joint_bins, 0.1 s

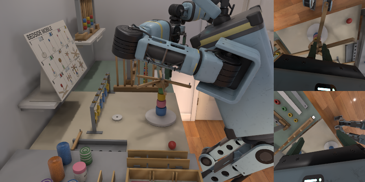R joints 147 64 -101 121 -70 97 -31, 404 -298 322, 0 0 -100, -100 3 0, 110. L joints 132 23 -90 129 -74 86 101, 315 52 261, -1 0 -100, 8 100 0, 19. Torso joints 407. Base. Camera 6 1000 653, 41 -80 -43, -89 -45 -1

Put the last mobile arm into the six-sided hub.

128 128 128 128 128 128 128 255 128 142 128 131 129 129 132 65 128 128 128 128
